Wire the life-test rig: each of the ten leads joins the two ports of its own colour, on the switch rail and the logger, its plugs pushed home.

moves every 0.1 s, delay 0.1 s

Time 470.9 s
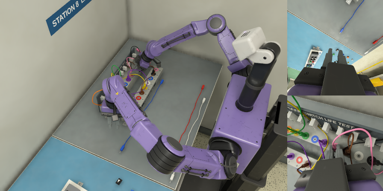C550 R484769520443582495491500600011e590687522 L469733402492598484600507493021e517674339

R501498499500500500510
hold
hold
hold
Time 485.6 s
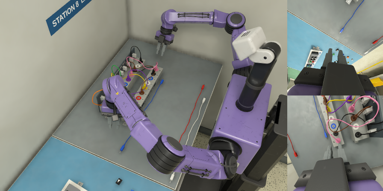C550 R525745536484597479415497553021e616688530 L469733402492598484600507493021e517674339

R510479470520497488500
R509494466520497489500
R508508466519497489500e486477481
R506523469519497489500
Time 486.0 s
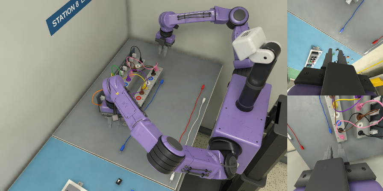C550 R528741526497600503413496549021e613677523 L469733402492598484600507493021e517674339

R504532475519497489500
R502539481519496489500
R501543486519496489500
R500545491519497489500e455498479
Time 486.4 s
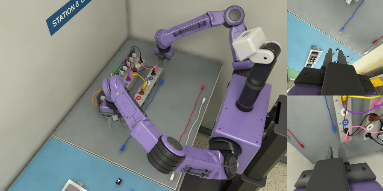C550 R529751519509597523411497545021e606673518 L469732402492598484600507493021e517674339

R499545494518497489500
R498543498517497490500
R498538500515497492500
R499529501511498495500
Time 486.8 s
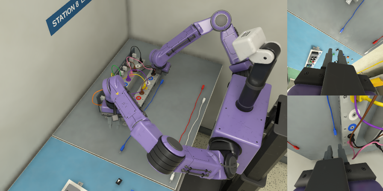C550 R529766517520588544409500542021e590673510 L469733402492598484600507493021e517674339

R500520501507499497500
R500511501
hold
hold
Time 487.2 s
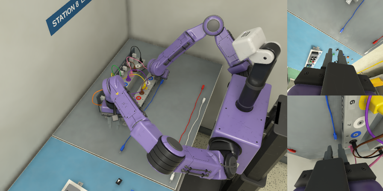C550 R529773517522583551409500540021e581676506 L469732402492598484600507493021e517674339

hold
R500504500
R500510501500501499500
R499520502e489513503
R498526504500502499500e487517504
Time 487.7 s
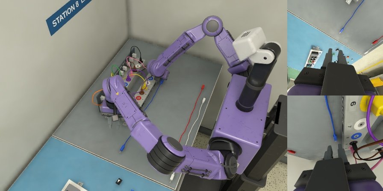C550 R529775518523583551409500541021e580677506 L469732402492598484600507493021e517674339

R498527503e488517504
R499523503
R500516502
R500510501
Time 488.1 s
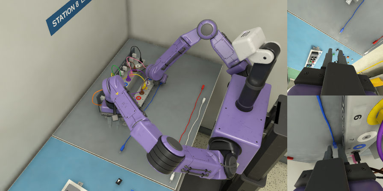C550 R528784519524583551409501542021e576682507 L469733402492598484600507493021e517674339

hold
R500502500
hold
R500501500500500500479
hold
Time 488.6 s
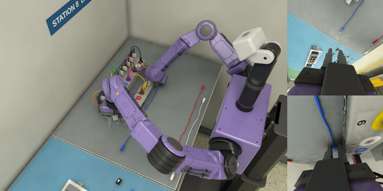C550 R528786519524583551409501542021e575684507 L469732402492598484600507493021e517674339

hold
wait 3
R499497499500501502500
R498492497500502504500
R496483495501504507500
